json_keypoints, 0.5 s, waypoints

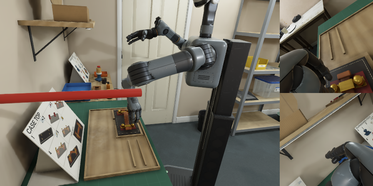R 461 -118 1330, 35 85 -40, 91 -40 -5, 96, tips 17 -13 122, 29 106 123, 6 107 125, -18 107 121. L 404 159 893, 0 1 -100, 64 -77 -1, 13, tips 17 -32 124, 25 -62 125, 6 -62 124, -13 -40 66. Base. Camera 218 1036 1440, 15 -91 -38, -98 -19 5
{"right": {"points": [418.8, -220.1, 1377.4, 408.1, -95.1, 1332.6, 514.0, -141.9, 1326.7], "thumb": [16.8, -12.7, 121.9], "index": [29.1, 105.9, 123.5], "middle": [5.6, 107.0, 124.6], "ring": [-18.0, 106.8, 121.1]}, "left": {"points": [404.2, 157.6, 1012.8, 414.5, 146.5, 892.6, 393.1, 172.0, 893.0], "thumb": [16.8, -32.1, 123.6], "index": [24.9, -62.1, 124.5], "middle": [5.6, -61.7, 124.5], "ring": [-13.1, -40.3, 66.0]}, "base": [0.0, 0.0, 0.000]}

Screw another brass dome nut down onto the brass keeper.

{"right": {"points": [419.0, -220.0, 1377.5, 408.3, -95.0, 1332.7, 514.2, -141.8, 1326.8]}, "left": {"points": [404.4, 157.6, 1013.1, 414.3, 146.6, 892.9, 393.1, 171.9, 893.4], "thumb": [16.9, -32.6, 123.6], "index": [24.9, -62.8, 124.6], "middle": [5.6, -62.1, 124.5], "ring": [-13.2, -40.3, 66.2]}}
